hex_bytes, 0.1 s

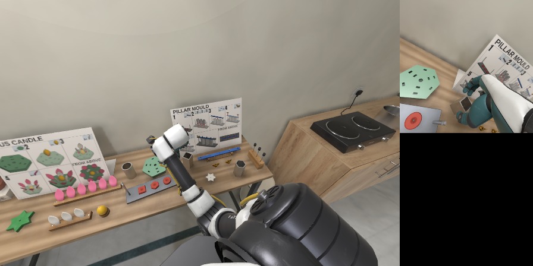R -107 569 484, 0 100 -3, -10 3 99, 45, tips 15 17 124, 24 77 125, 6 77 125, -10 41 66, -22 39 60. Base. Head -42 42. Camera 728, 0 68 74, 100 0 0

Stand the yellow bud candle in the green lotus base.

8077FE7FF8008008008868008008008008008008008008008008008008008008007F0850876800800
